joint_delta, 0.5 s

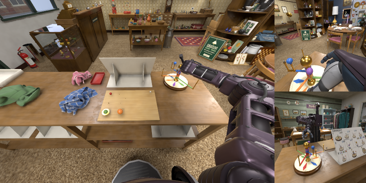R joints 86 59 -95 77 34 -61 139, 646 -447 198, 69 5 -72, 7 -100 0, 48, tips 12 -2 103, 12 80 104, 5 36 63, -8 34 55, -18 33 50. Torso joints 688. Base. Head -10 47. Camera 130 -17 589, 67 -12 -73, -17 -98 0

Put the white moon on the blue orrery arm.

R469464437608489529457470t501522487i501483488m500500501r500500500l500500500 T498 B500500500
